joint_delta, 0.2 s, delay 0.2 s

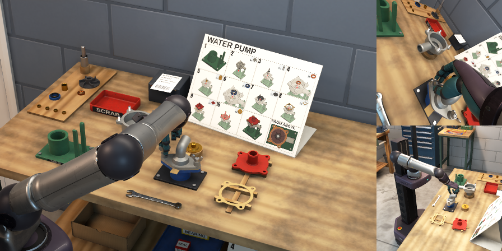R joints 68 52 78 95 -28 47 -42, 552 -51 92, 0 0 -100, 66 75 0, 15, tips 15 32 124, 23 62 125, 6 62 125, -10 40 66, -21 39 59. Torso joints 599. Base. Camera -594 -1039 1187, 65 51 -56, 63 -78 2

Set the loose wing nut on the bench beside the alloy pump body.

R500500500500500500500485t500505500i500495500m500494500r500500500l500500500 B500500500
